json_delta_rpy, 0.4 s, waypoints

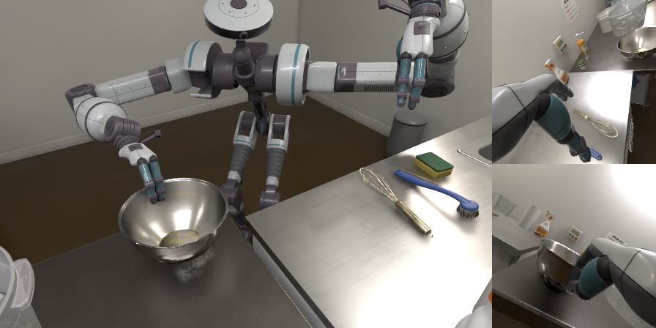R 766 -71 62, 44 44 -78, 55 56 62, 1, tips 21 45 153, 30 64 154, 6 68 154. L 484 522 297, 0 0 -100, -100 0 0, 119, tips 21 14 152, 30 -130 154, 6 -130 154. Camera 1346 365 616, -79 -25 -56, -27 96 -4

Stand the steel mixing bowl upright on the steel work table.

{"right": {"position": {"x": 0.2, "y": 0.2, "z": -1.7}, "rotation": {"roll": 0.5, "pitch": -0.4, "yaw": 0.0}, "grip": 0.00, "thumb": {"thumb_x": 6.0, "thumb_y": 27.0, "thumb_z": -10.0}, "index": {"index_x": -0.6, "index_y": -12.2, "index_z": -5.0}, "middle": {"middle_x": 0.4, "middle_y": -8.9, "middle_z": -4.9}}, "left": {"position": {"x": -0.5, "y": -0.1, "z": 0.2}}}
